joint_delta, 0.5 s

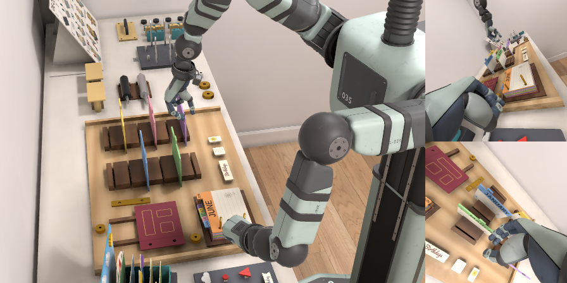R joints 131 3 -45 119 -31 -7 1, 369 -398 181, -41 17 -89, 81 -38 -45, 18, tips 12 24 105, 20 54 106, 6 55 106, -8 34 55. L joints 103 -7 -10 92 -65 -1 -56, 423 13 101, -21 -32 -92, -30 92 -25, 0, tips 18 -37 68, 14 -41 105, 5 -36 63, -8 -34 56. Torso joints 815. Base. Camera 905 812 1087, -36 -71 -60, -89 45 1

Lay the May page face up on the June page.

R562772322460333630163501t500500500i500500500m500500500r500500500 L502500500502500499500500t501500500i499500500m500500500r500500499 T499 B500500500
